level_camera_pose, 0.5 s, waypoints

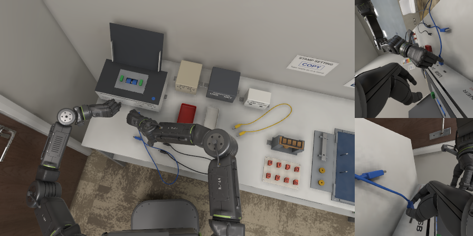R -178 1106 366, 6 79 61, -99 -3 14, 5, tips 13 27 104, 13 51 105, 5 38 53, -8 36 47, -18 35 43. L -253 1001 392, 46 42 78, -88 13 45, 11, tips 12 -23 105, 13 -56 105, 6 -37 62, -8 -33 56, -18 -33 50. Base. Camera 1159, 1 95 31, 100 -1 0
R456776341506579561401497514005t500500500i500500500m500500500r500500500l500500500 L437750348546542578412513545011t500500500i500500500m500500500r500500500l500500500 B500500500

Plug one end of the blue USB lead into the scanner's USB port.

R455779345506579561401497514000t502521492i504481492l501499501 L435753355545532583413494549011t501500500l501500499
